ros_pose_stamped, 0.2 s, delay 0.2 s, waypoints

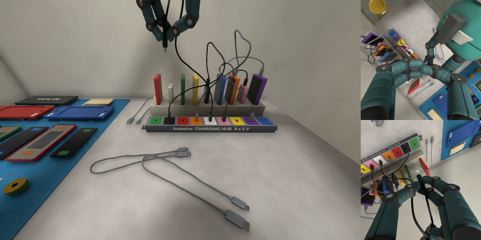R 493 25 276, 58 19 -79, 19 91 36, 0, tips 0 -8 144, 12 10 147, -12 -1 144. L 515 3 344, -23 -31 -92, -71 70 -6, 0, tips 0 6 130, 12 -4 131, -12 -3 131. Base. Head 0 33. Camera 197 0 260, 84 0 -54, 0 -100 0
right_pose: {position: {x: 0.4926, y: 0.0255, z: 0.2755}, orientation: {x: 0.147, y: 0.934, z: 0.148, w: 0.289}}
right_gripper: {position: 0.0000}
right_thumb: {thumb_x: 0.0000, thumb_y: -0.0077, thumb_z: 0.1440}
right_index: {index_x: 0.0115, index_y: 0.0104, index_z: 0.1468}
right_middle: {middle_x: -0.0115, middle_y: -0.0010, middle_z: 0.1440}
left_pose: {position: {x: 0.5148, y: 0.0027, z: 0.3444}, orientation: {x: 0.370, y: -0.908, z: 0.102, w: 0.169}}
left_gripper: {position: 0.0000}
left_thumb: {thumb_x: 0.0000, thumb_y: 0.0063, thumb_z: 0.1297}
left_index: {index_x: 0.0115, index_y: -0.0037, index_z: 0.1308}
left_middle: {middle_x: -0.0115, middle_y: -0.0035, middle_z: 0.1306}
base: {forward: 0.0000, left: 0.0000, turn_left: 0.000}
head: {pan: -0.001, tilt: 0.576}

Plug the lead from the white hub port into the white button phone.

right_gripper: {position: 0.0051}
right_thumb: {thumb_x: 0.0000, thumb_y: -0.0127, thumb_z: 0.1460}
right_index: {index_x: 0.0115, index_y: 0.0115, index_z: 0.1468}
right_middle: {middle_x: -0.0115, middle_y: 0.0120, middle_z: 0.1470}
left_pose: {position: {x: 0.5149, y: 0.0022, z: 0.3442}, orientation: {x: 0.370, y: -0.908, z: 0.104, w: 0.169}}
left_thumb: {thumb_x: 0.0000, thumb_y: -0.0008, thumb_z: 0.1250}
left_index: {index_x: 0.0115, index_y: 0.0025, index_z: 0.1273}
left_middle: {middle_x: -0.0115, middle_y: 0.0022, middle_z: 0.1273}
base: {forward: 0.0000, left: -0.0001, turn_left: 0.000}
head: {pan: -0.002, tilt: 0.575}
